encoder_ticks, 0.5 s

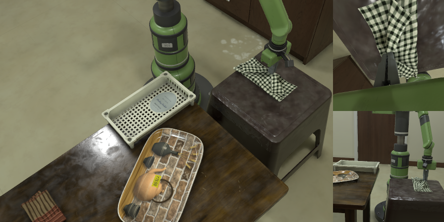R joints -21 108 43 -9 34 12, 431 166 496, 0 0 -100, 1 -100 0, 2. Camera 1000 -684 1648, -50 30 -81, 62 78 -9
1808,3274,2536,1946,2436,2185,2

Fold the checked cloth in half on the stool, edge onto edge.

1797,3311,2469,1941,2469,2184,4
